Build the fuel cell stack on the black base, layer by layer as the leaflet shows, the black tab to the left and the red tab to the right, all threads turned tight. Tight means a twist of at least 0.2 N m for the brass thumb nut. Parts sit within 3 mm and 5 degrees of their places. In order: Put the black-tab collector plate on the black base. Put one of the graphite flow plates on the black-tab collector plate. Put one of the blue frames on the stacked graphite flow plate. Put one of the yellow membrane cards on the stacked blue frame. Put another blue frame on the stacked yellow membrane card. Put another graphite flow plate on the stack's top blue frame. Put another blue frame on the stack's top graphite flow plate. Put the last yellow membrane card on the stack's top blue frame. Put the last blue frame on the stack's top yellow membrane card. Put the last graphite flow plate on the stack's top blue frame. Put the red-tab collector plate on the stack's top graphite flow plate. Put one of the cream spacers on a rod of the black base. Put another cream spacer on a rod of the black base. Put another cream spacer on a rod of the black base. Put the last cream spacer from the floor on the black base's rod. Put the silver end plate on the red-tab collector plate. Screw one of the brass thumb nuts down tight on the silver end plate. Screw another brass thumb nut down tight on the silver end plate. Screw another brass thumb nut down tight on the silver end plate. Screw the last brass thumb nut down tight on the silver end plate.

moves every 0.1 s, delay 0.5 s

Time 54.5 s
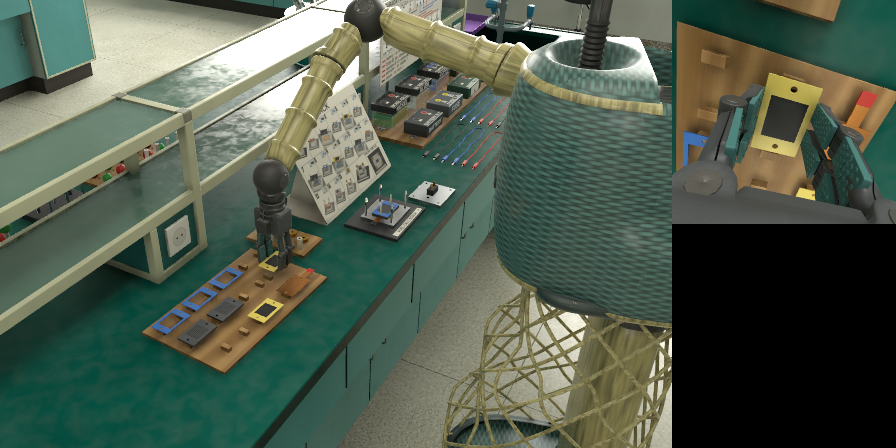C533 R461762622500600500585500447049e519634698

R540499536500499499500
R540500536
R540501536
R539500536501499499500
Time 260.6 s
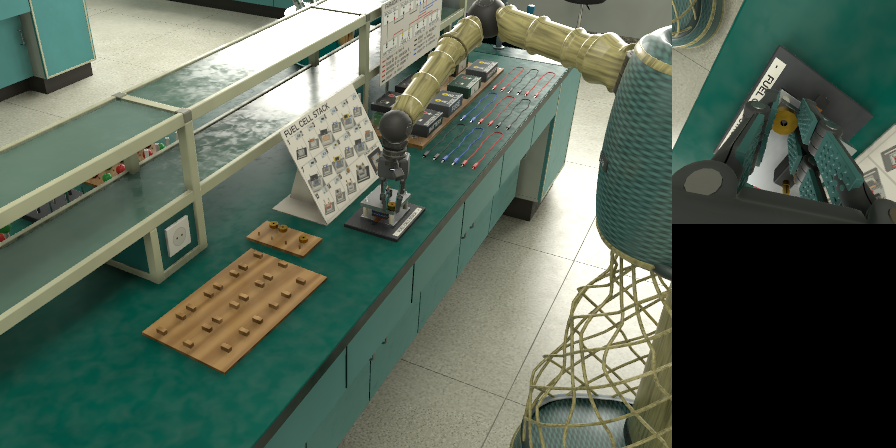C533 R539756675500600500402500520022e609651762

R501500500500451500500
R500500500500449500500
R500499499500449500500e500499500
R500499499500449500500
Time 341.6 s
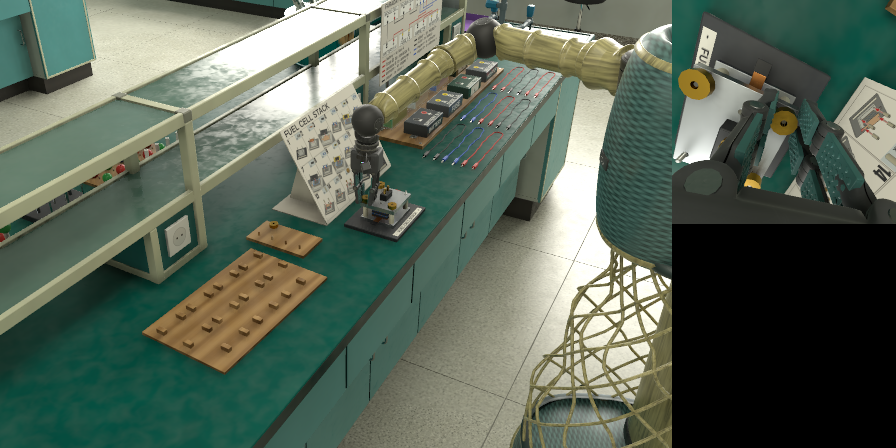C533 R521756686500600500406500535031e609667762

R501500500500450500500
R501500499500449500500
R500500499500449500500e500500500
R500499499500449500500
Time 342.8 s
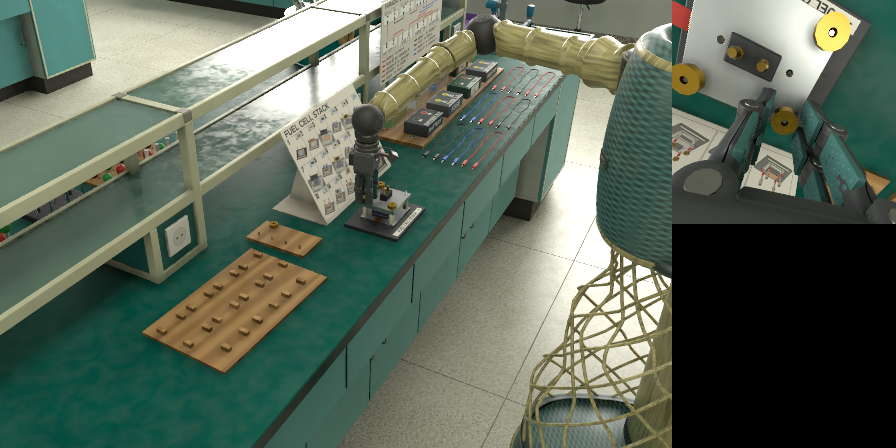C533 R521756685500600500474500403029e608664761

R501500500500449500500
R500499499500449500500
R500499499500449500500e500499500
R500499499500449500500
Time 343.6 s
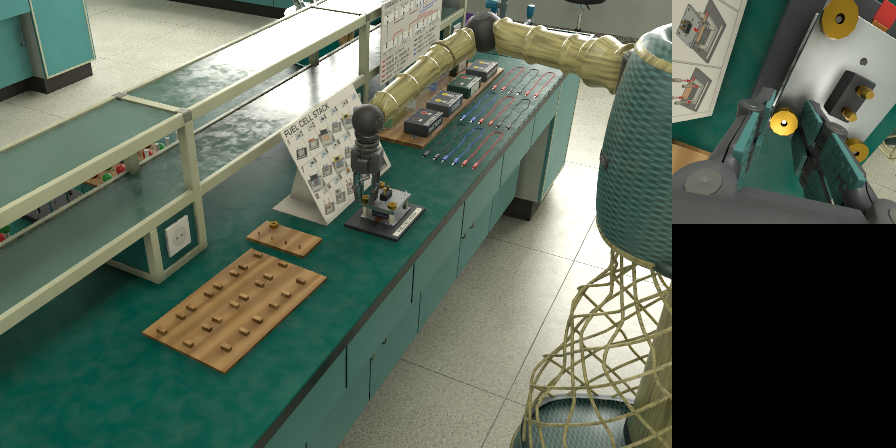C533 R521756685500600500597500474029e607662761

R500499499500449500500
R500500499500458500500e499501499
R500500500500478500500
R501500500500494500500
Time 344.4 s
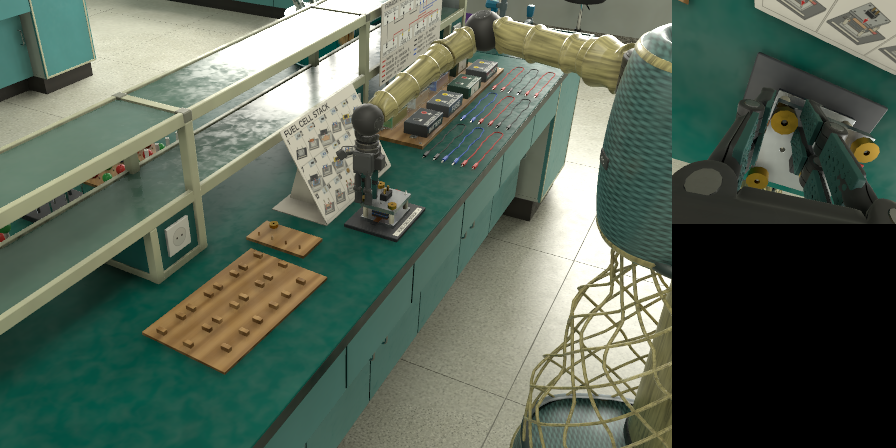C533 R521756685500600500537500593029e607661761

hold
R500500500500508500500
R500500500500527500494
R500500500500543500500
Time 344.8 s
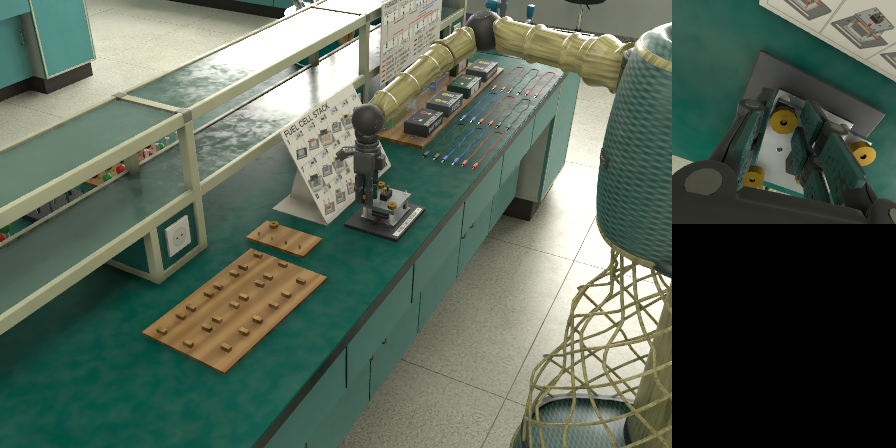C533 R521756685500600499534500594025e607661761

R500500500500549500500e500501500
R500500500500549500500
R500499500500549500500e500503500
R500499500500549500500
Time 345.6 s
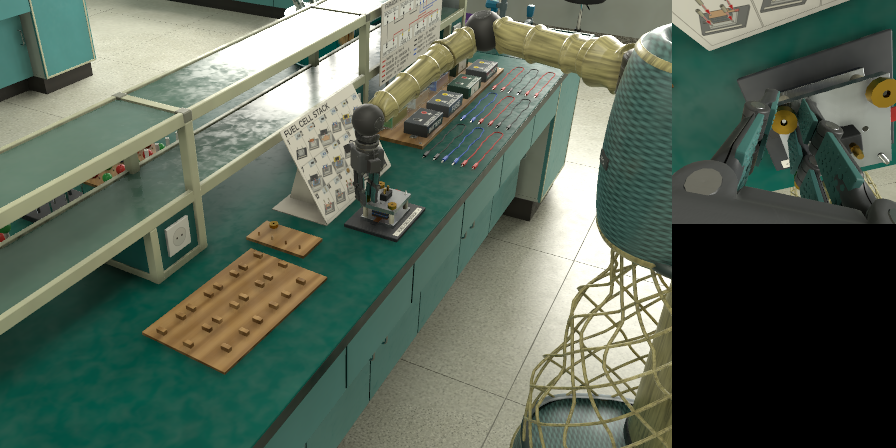C533 R521756685500600499593500536022e608661761

R500499500500549500500e501503501
R500499500500550500500
R500499500500550500500
R500499500500549500500e499503499
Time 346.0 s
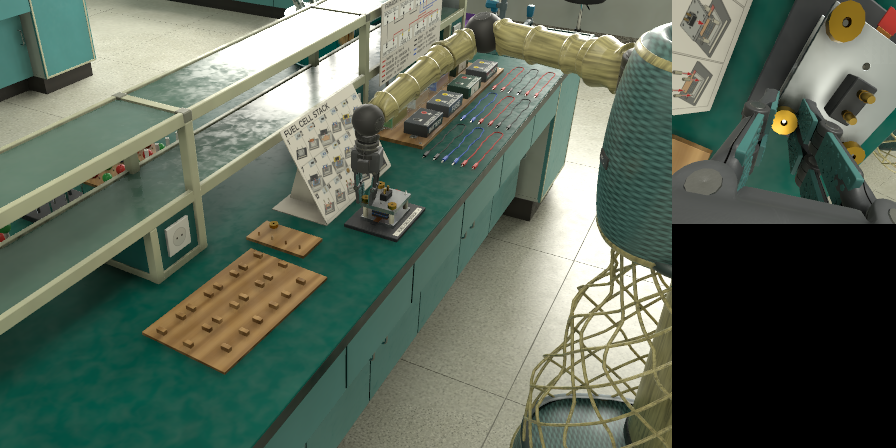C533 R521756685500600500593500462022e608662761

R500499500500549500500
R500499500500549500500
R500499500500549500500e500502500
R500499500500549500500
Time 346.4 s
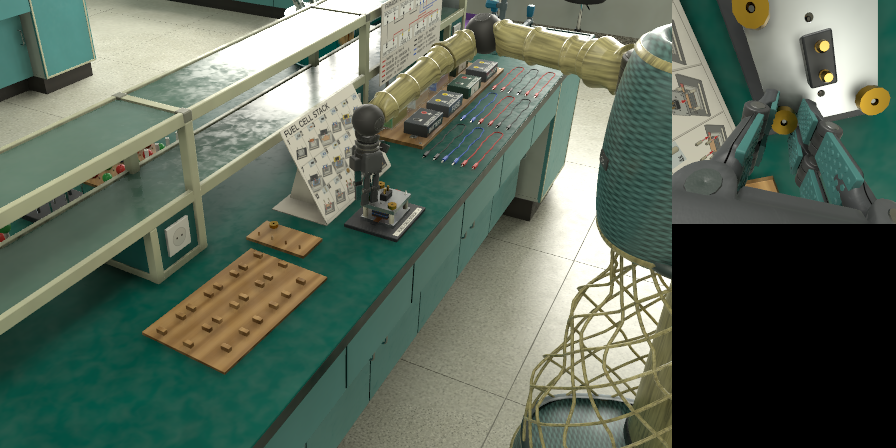C533 R521756685500600500541500409022e608663761

R500499500500549500500e502504501
R500499500500549500500
R500499500500550500500
R500499500500551500500e500503500
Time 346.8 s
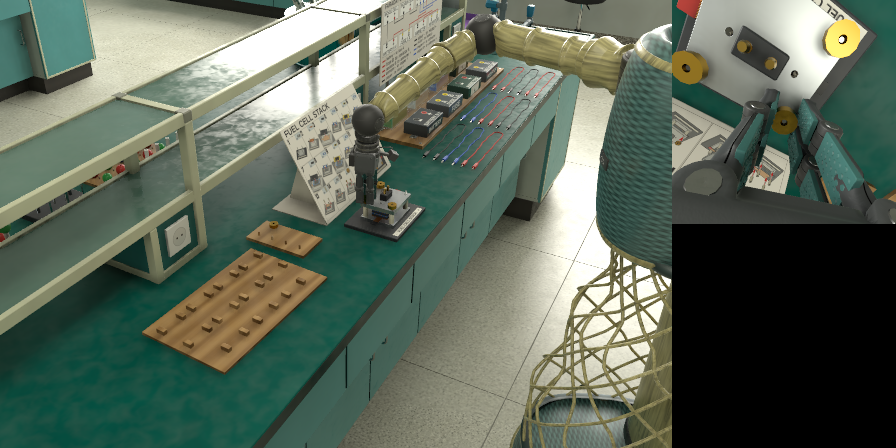C533 R521756685500600500467500406022e608664761

R500499500500551500500
R500499500500546500506
R500500500500527500500
hold
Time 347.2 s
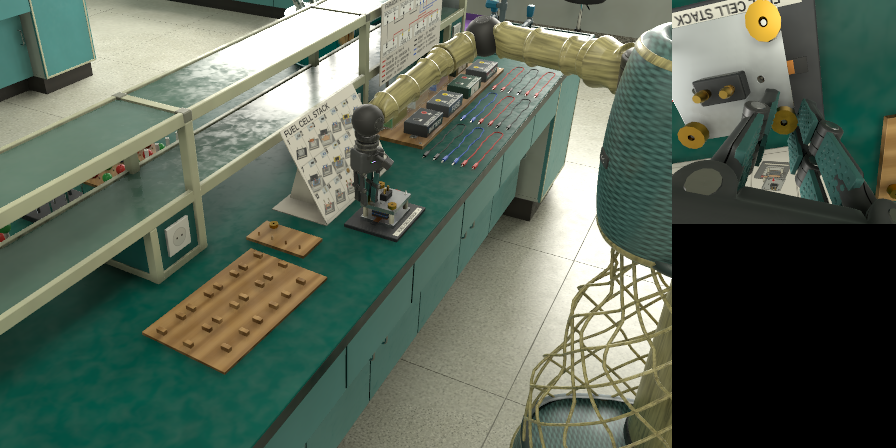C533 R521756685500600500412500453022e608665762

R501500499
hold
hold
R500498499
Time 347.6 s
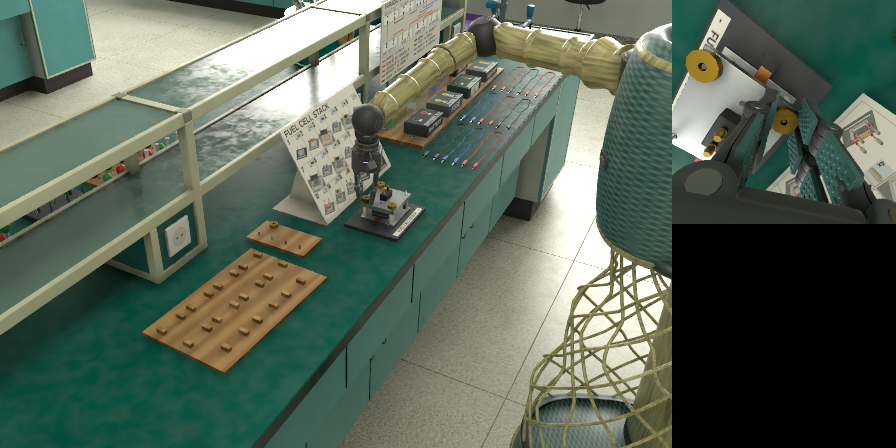C533 R521756686500600500402500520027e609666762

R500487499e500498500
R499476498500498500500e502493502
R492475494500484500500e494490496
R484481489501468500500e487493490
R479490486501460500500e481497485
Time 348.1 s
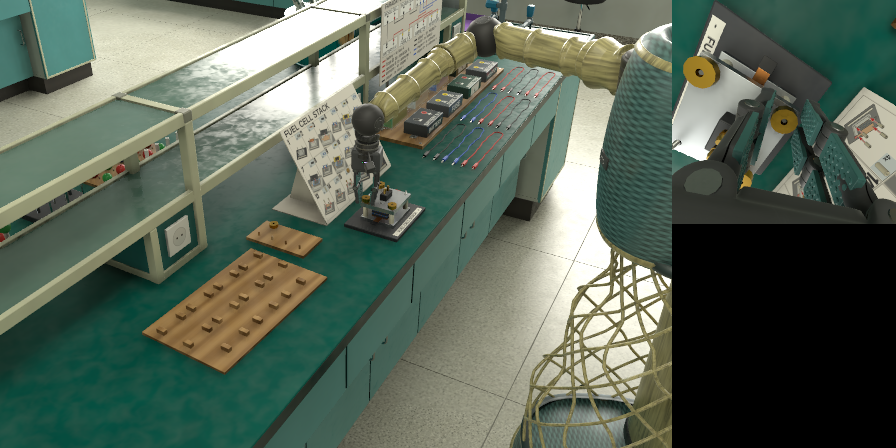C533 R521756686500600500403500522029e609666762

R478498485500458500500e481500484
R479499486500457500500
R478497486500457500500
R479501485500457500500
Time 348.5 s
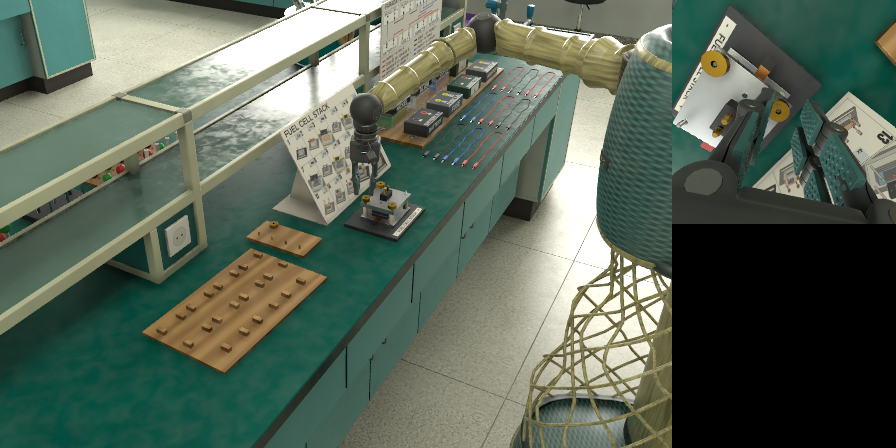C533 R518747684500600500400500505029e608663762

R478500485500457501500
R478499487500457501500e485503484
R479499487500457501503e485504483
R479500488500457500500e484502482
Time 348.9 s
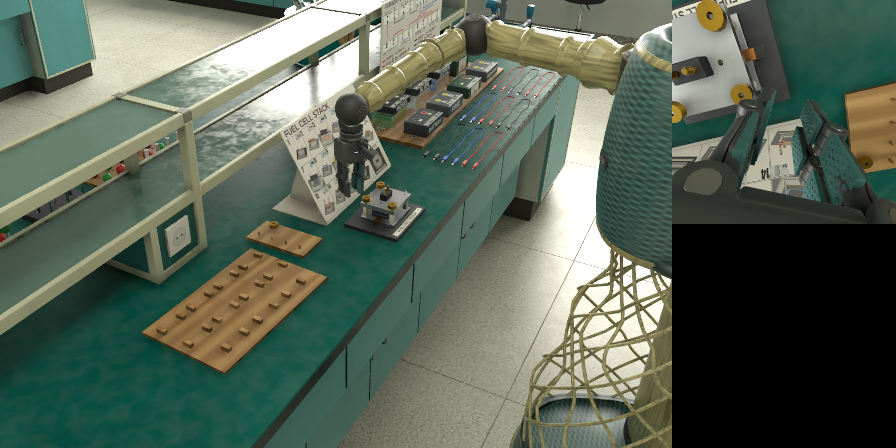C533 R509745678500600500417500444029e600662755

R479500488500457500500e485501482
R479500488500457501500e485504482
R478498490500456501500
R480500492500457500500
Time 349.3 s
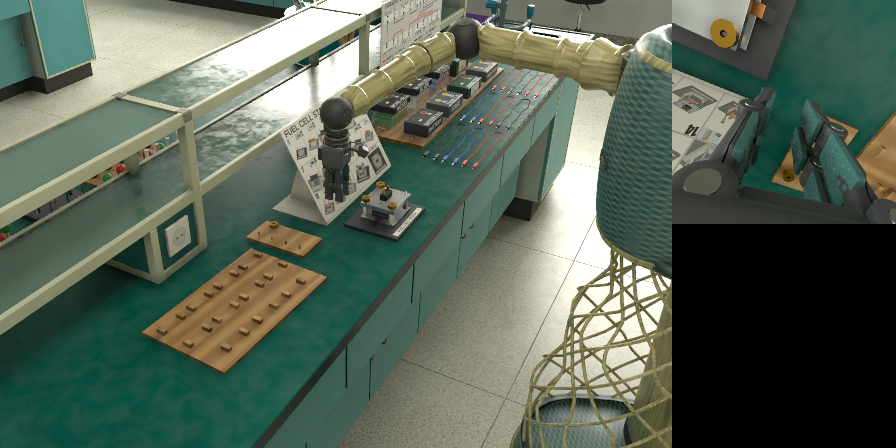C533 R499745672500600500470500405029e592662747

R478498493500457501500
R479500494500457501500
R479500496500457500500
R478500499500457500500
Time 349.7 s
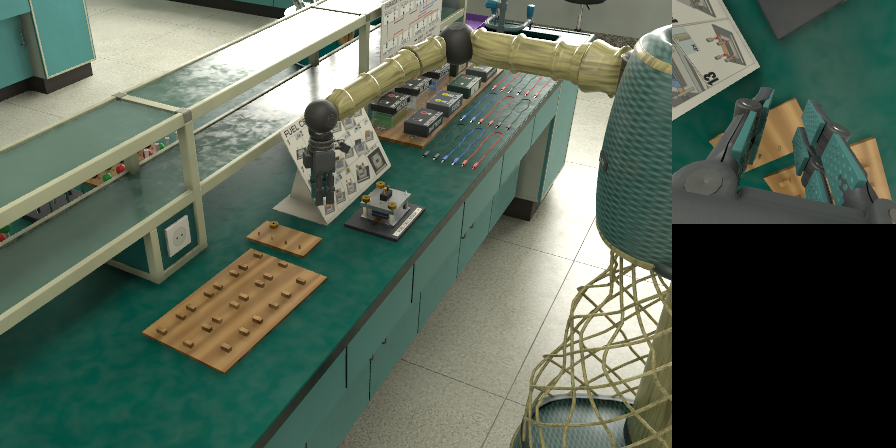C533 R489746667500600500535500406032e585663738

R478500503500457501500
R479500507500457501500e493506487
R479500511500457501500e494506488
R479501512500457501500e492505486
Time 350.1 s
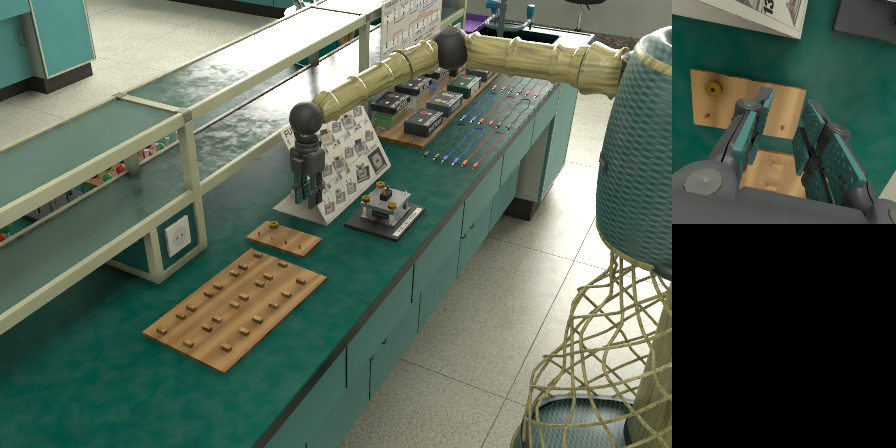C533 R480745664500600500585499448032e579664730

R479502512500458501500
R479505511500459501500
R480510512501460501503
R483522510501465501500
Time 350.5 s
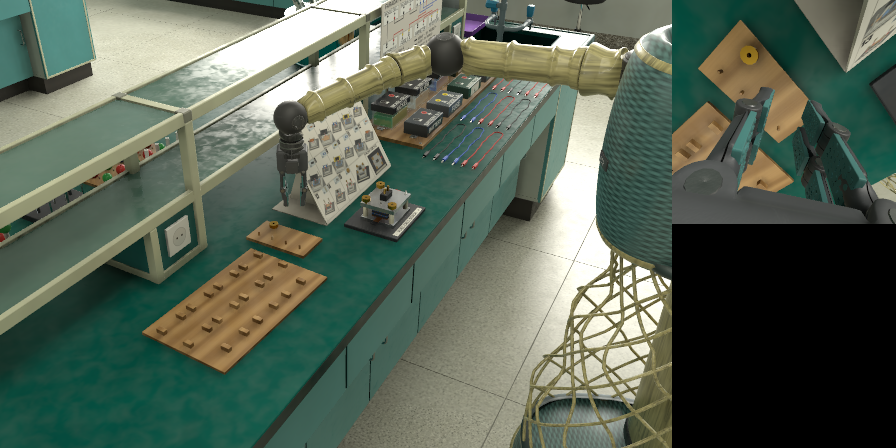C533 R470746666501600499599499512032e575665723

R486534508500472501500
R492536504500484501500
R497530502501495501500
R500517500501499501500
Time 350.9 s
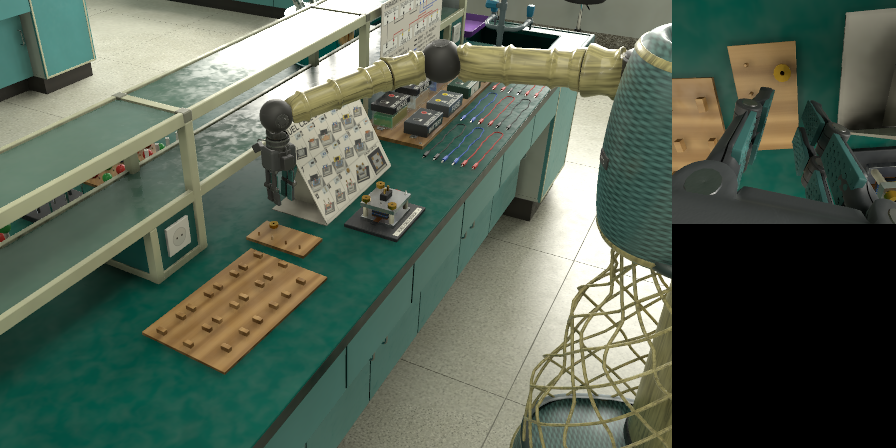C533 R460748672501600499572500569032e571668716

R501505499
hold
hold
R499507500
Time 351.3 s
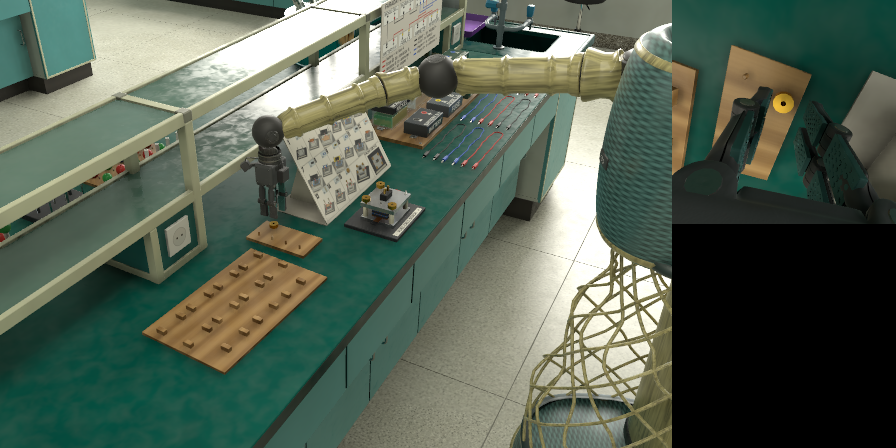C533 R455761675501600499545500590035e568675707

R498514499
R499516499
R500513499
R500508500
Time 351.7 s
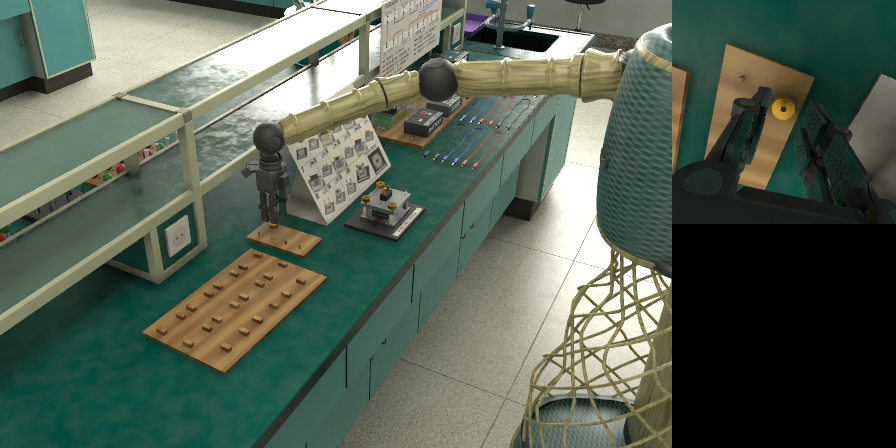C533 R455764675500600500544500590035e568678706

R500503500
hold
R500500500500500500482
hold
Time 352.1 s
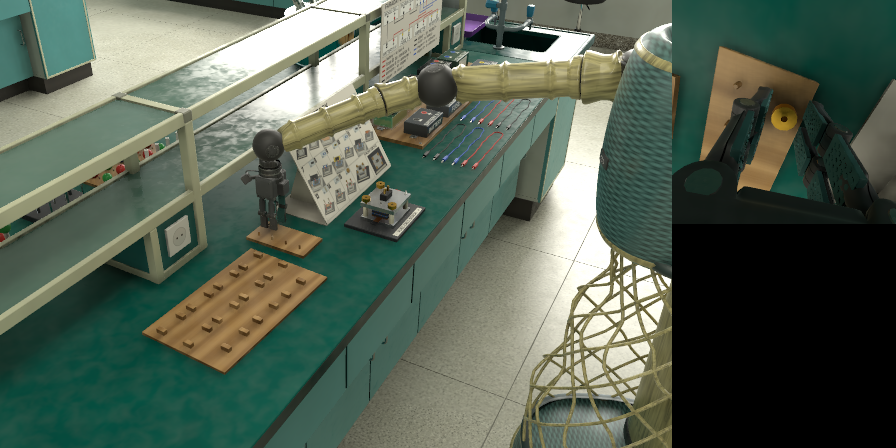C533 R455770674500600500544500590035e568680704

hold
hold
hold
hold
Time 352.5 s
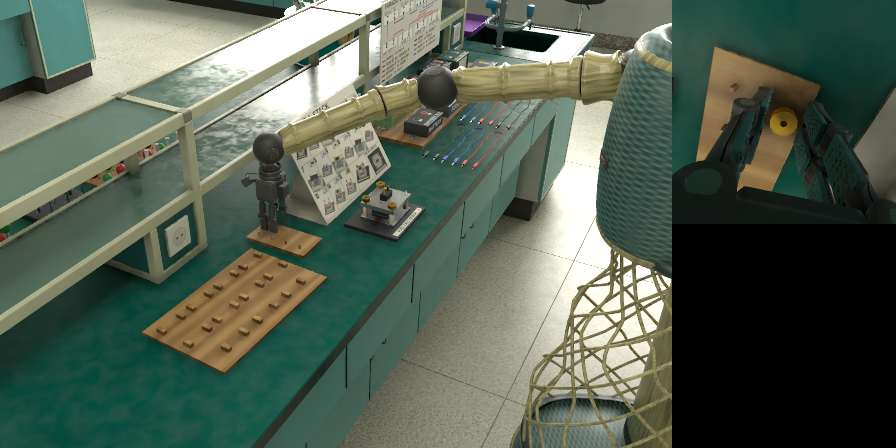C533 R455771675500600500544500590035e568682703

R501487499
R501473499
R500459500
R503453498
R512454492500497499500
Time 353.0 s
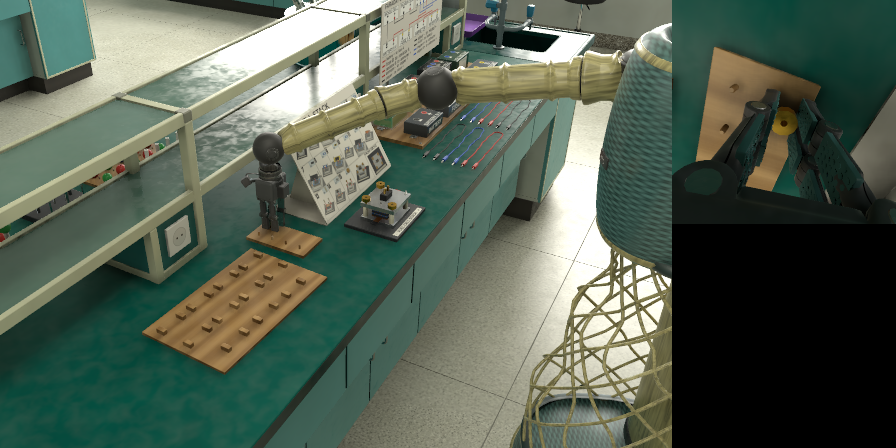C533 R455772675500600500544500590021e568682702

R524462486500493499500
R535477481500491500500e514488533
R543490479499489499500
R548499485499487498500
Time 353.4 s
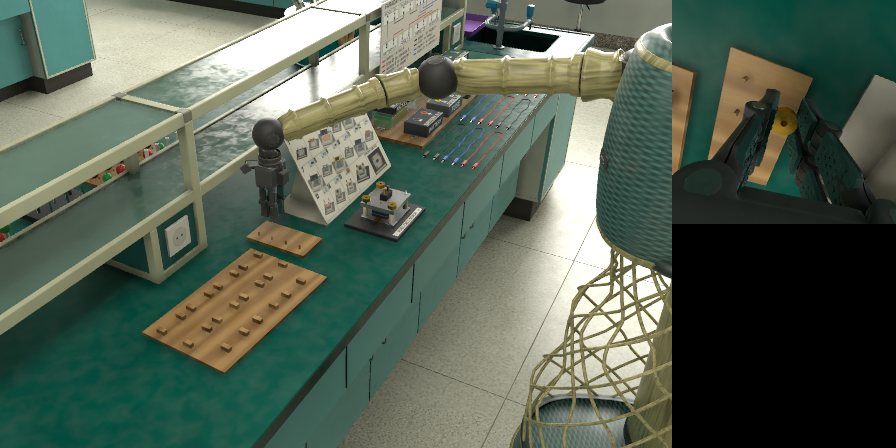C533 R455758674499600500544500590021e568676706

R550500494499486499500
R552500503499487499500
R552500511500487499500
R550500515500487498500e530499537
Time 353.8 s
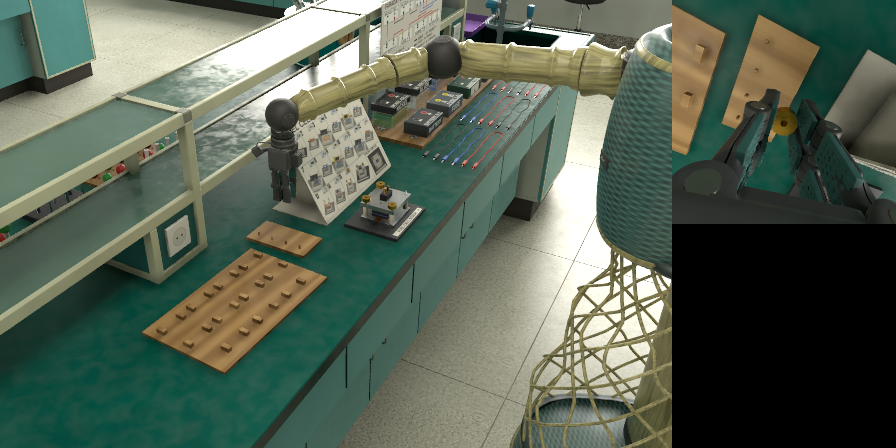C533 R467745668499600501534500594021e573666719

R549501518500487498500
R549501520500487499500
R548501522499488499500
R547500523499488498500
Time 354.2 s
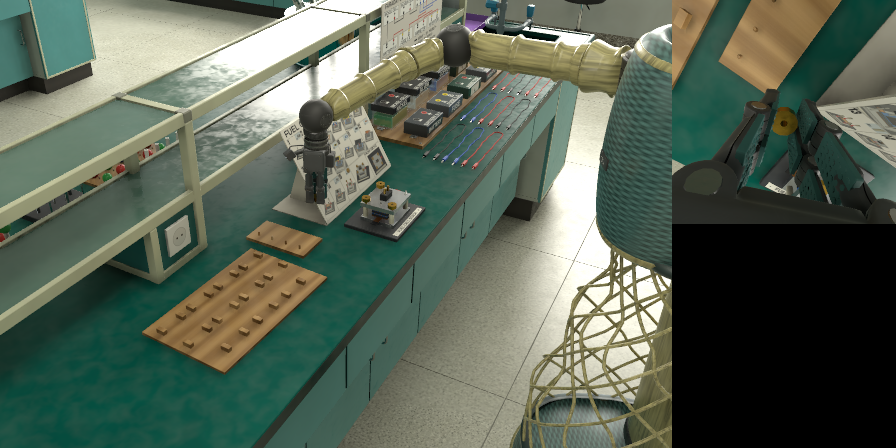C533 R489744667499600500515500599021e583663736

R547501523500488498500e537500530
R547501523500488499500e538501528
R547500523500488499500e541499528
R546500523500488499500e543499527
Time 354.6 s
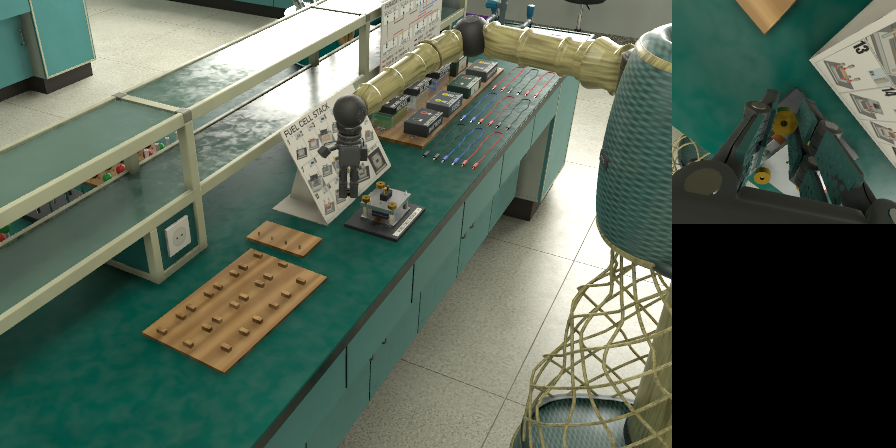C533 R511744675499600500495500600021e597662752

R544500522500488499500
R535502517500491499500
R523503512500494499500
R511502505
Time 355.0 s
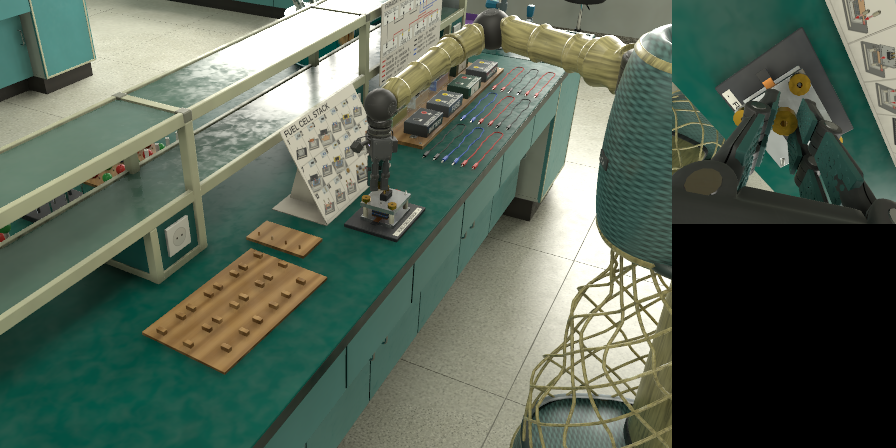C533 R531745686500600500477500597021e614661766

hold
hold
hold
R501506500500498500500
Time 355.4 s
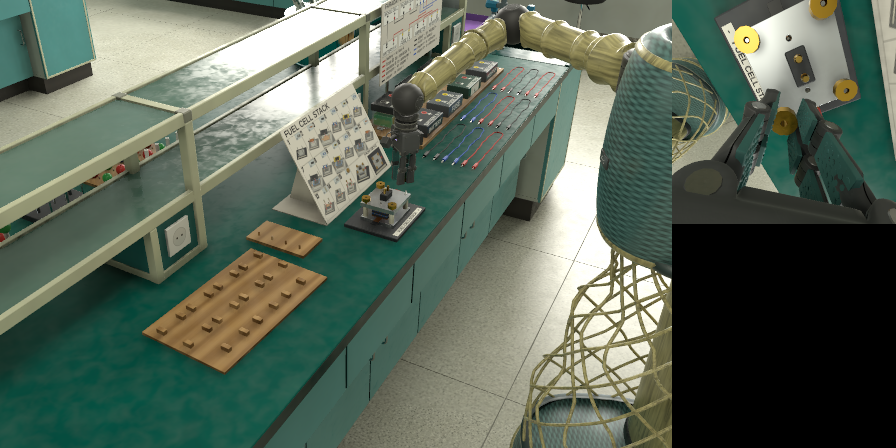C533 R548745694500600499463500593021e632661776

R501513500500496500500
R500515499
R500514499
R501511499
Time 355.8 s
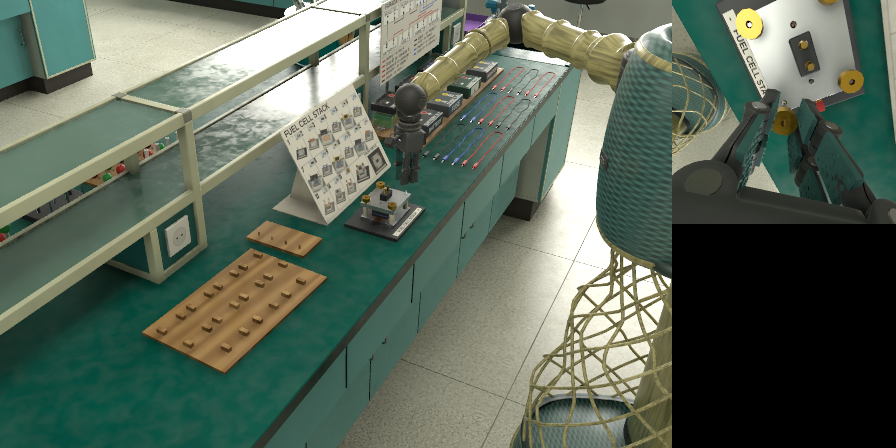C533 R550745695500600500461501592021e634661777

R501508500
R500506500
R500506500
R500504499
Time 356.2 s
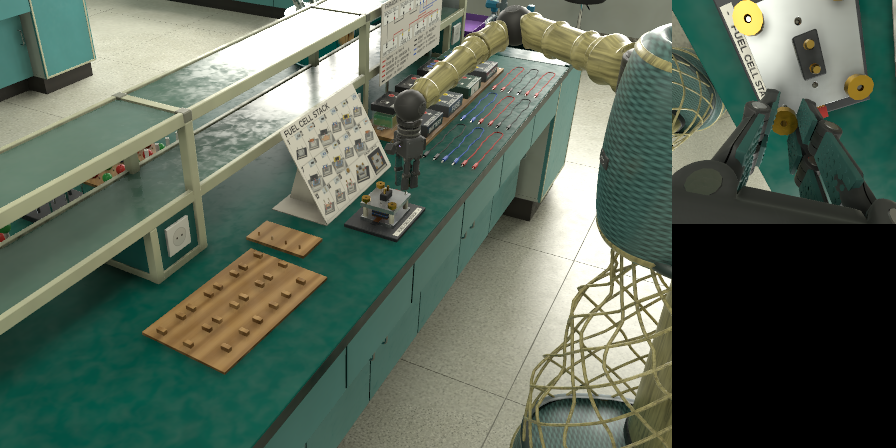C533 R550751695501600500458501591021e633662777

R500502499501504501500
R500501499501521501500e501506500
R500501500500539500500
R500501500500548500500
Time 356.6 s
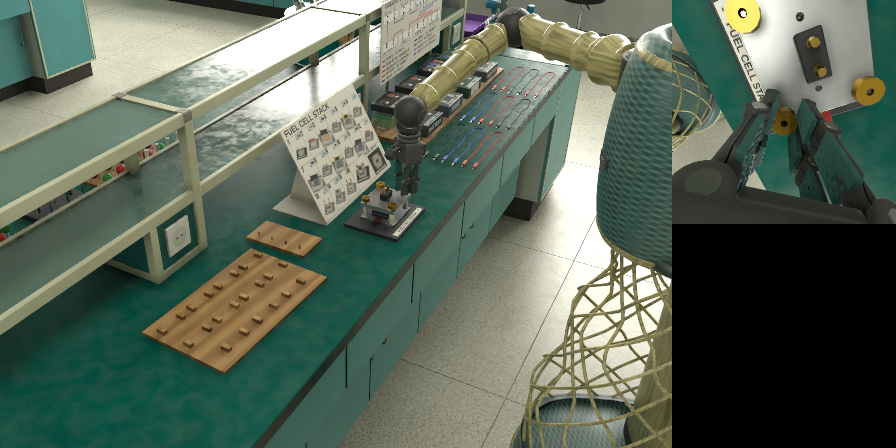C533 R550755695501600500458501591021e633663777

R500501500500550500500
R500501500500550500500e502504501
R500501500500550500500
R500501500500550500500e501505500
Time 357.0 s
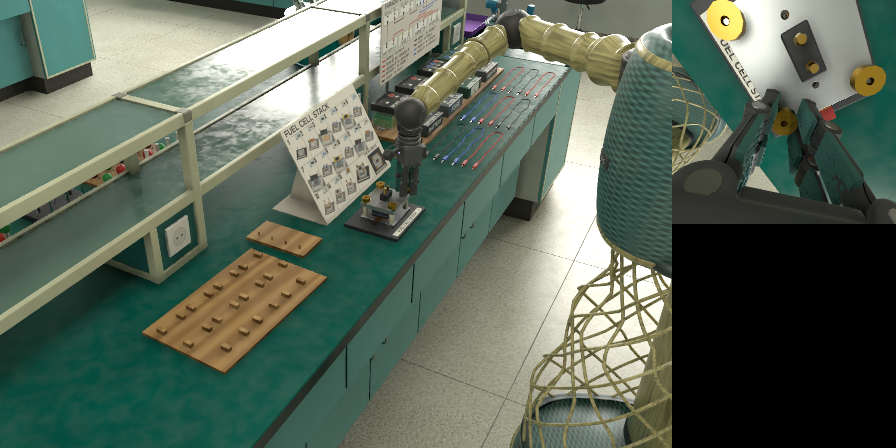C533 R550755695500600500479500598021e633664777

R500501500500550500500
R500501500500549500500
R500500500500549500500e501504500
R500500500500550500500
